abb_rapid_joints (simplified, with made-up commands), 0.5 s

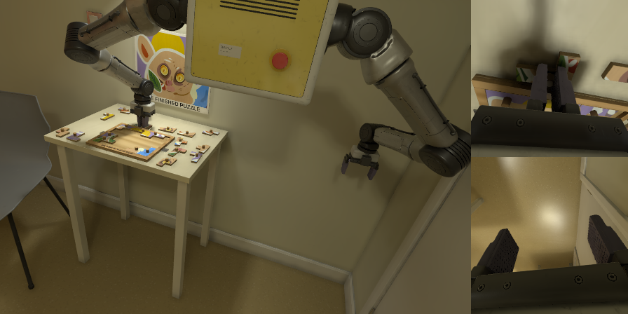R joints -11 54 -15 105 47 -77 21, 325 -442 807, 0 0 -100, 0 -100 0, 94. L joints 22 65 -58 85 66 -56 19, 381 504 781, 0 0 -100, 1 -100 0, 10. Torso joints 447. Base. Camera -719 -86 1340, 87 11 -49, 21 -97 14
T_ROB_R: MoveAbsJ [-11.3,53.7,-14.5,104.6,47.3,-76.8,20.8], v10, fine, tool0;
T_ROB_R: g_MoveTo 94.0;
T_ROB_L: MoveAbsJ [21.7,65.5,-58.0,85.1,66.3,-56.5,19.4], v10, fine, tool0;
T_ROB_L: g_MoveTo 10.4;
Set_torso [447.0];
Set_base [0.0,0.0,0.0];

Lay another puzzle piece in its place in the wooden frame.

T_ROB_R: MoveAbsJ [-11.3,53.7,-14.5,104.6,47.2,-76.8,20.8], v10, fine, tool0;
T_ROB_L: MoveAbsJ [20.6,70.8,-57.1,92.3,67.3,-57.4,22.2], v80, fine, tool0;
T_ROB_L: g_MoveTo 0.3;
